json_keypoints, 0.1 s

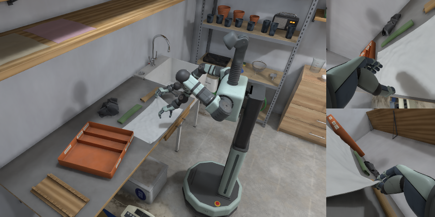R 637 -175 895, 49 45 -74, 54 51 67, 0, tips 14 40 102, 18 45 105, 3 40 106, -11 38 102. L 456 92 953, 10 10 -99, -89 -44 -14, 60, tips 13 -3 104, 18 -76 106, 3 -76 105, -11 -76 102. Base. Camera 22 1295 2039, 28 -73 -62, -93 -38 3
{"right": {"points": [578.3, -229.4, 984.8, 631.7, -180.1, 888.8, 642.5, -169.9, 902.2], "thumb": [14.2, 39.7, 102.4], "index": [18.5, 45.5, 104.8], "middle": [2.9, 39.8, 106.1], "ring": [-10.5, 38.1, 101.8]}, "left": {"points": [444.1, 80.5, 1072.0, 420.8, 74.7, 947.8, 492.1, 109.5, 958.6], "thumb": [12.8, -2.9, 104.4], "index": [17.6, -75.5, 105.5], "middle": [3.1, -75.7, 105.3], "ring": [-10.8, -76.3, 102.3]}, "base": [0.0, 0.0, 0.000]}

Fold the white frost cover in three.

{"right": {"points": [577.0, -223.4, 984.6, 631.1, -174.9, 888.6, 642.2, -164.9, 902.0], "thumb": [18.1, 68.1, 83.7], "index": [16.2, 27.0, 95.6], "middle": [4.8, 28.0, 98.6], "ring": [-10.5, 38.0, 101.9]}, "left": {"points": [444.3, 80.3, 1071.9, 421.0, 74.5, 947.7, 492.4, 109.4, 958.6], "thumb": [13.1, -3.0, 104.3], "index": [17.5, -75.7, 105.5], "middle": [3.2, -75.9, 105.3], "ring": [-10.8, -76.5, 102.3]}, "base": [-1.7, -13.7, 0.016]}
